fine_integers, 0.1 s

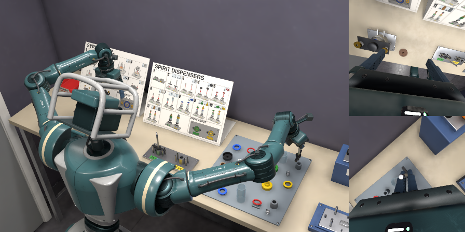R 626 -490 1017, 44 -22 -87, -45 -89 0, 7. L 467 333 1121, 0 0 -100, 0 -100 0, 110. Base. Camera -631 -781 2175, 64 45 -62, 53 -85 -7
62596,-49028,101731,28460,-6733,7590,689,46725,33331,112107,31415,26,7,11000,0,0,0

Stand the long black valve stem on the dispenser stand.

60962,-46070,103231,29047,-5153,7748,434,46690,33327,112140,31414,26,13,11000,-1,-1,0
